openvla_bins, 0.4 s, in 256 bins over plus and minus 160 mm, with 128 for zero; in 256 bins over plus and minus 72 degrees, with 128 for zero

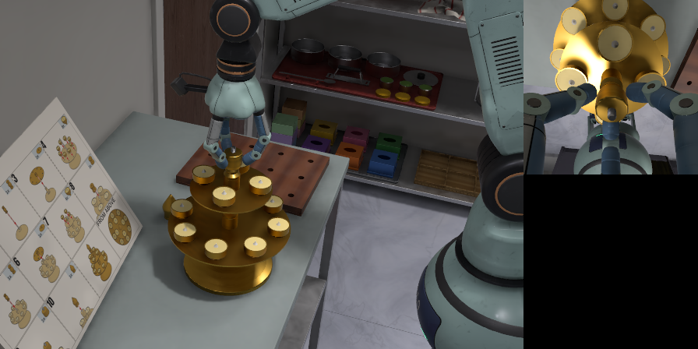R -48 -33 1198, -6 82 57, 63 -41 66, 33, tips 0 -24 146, 22 13 146, -21 12 147. Base. Camera 901, 6 -82 -57

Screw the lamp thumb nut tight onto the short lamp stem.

128 128 128 133 55 77 64 128 127 128 128 128 128 127 129 128 128 128 128
